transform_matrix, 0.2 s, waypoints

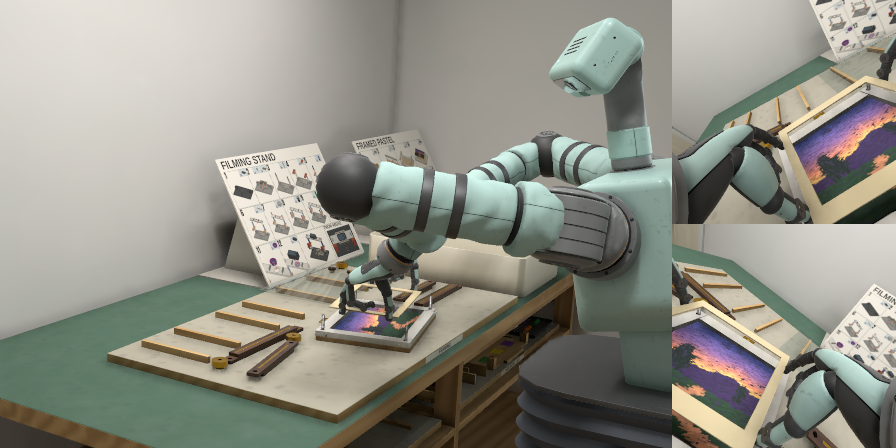R 518 -96 72, -5 24 -97, 99 12 -2, 44, tips 8 -1 104, 17 83 104, 5 29 79. L 478 87 73, 5 -23 -97, -95 -30 2, 44, tips 7 0 104, 17 -83 105, 4 -29 78. Base. Camera -258 1502 560, 48 -85 -20, -86 -50 4
right matrix: -0.115 0.992 -0.047 0.518 0.964 0.123 0.237 -0.096 0.241 -0.018 -0.970 0.072; gripper: 0.044; thumb: 0.008 -0.001 0.104; index: 0.017 0.083 0.104; middle: 0.005 0.029 0.079
left matrix: 0.301 -0.952 0.050 0.478 -0.924 -0.304 -0.231 0.087 0.235 0.023 -0.972 0.073; gripper: 0.044; thumb: 0.007 0.000 0.104; index: 0.017 -0.083 0.105; middle: 0.004 -0.029 0.078
base: 0.000 0.000 0.000

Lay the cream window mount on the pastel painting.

right matrix: -0.127 0.990 -0.059 0.513 0.961 0.138 0.238 -0.095 0.244 -0.026 -0.970 0.062; gripper: 0.046; thumb: 0.014 -0.002 0.105; index: 0.020 0.083 0.104; middle: 0.004 0.029 0.080
left matrix: 0.299 -0.953 0.046 0.473 -0.924 -0.301 -0.234 0.082 0.236 0.027 -0.971 0.062; thumb: 0.011 0.001 0.104; index: 0.020 -0.082 0.105
